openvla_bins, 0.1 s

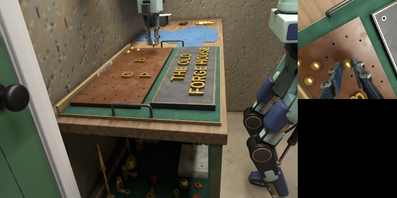R 19 -270 1109, 9 89 46, 89 14 -44, 25. Base. Camera 1202, -9 -89 -46

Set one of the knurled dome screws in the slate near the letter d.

144 126 129 125 92 110 29 128 128 128
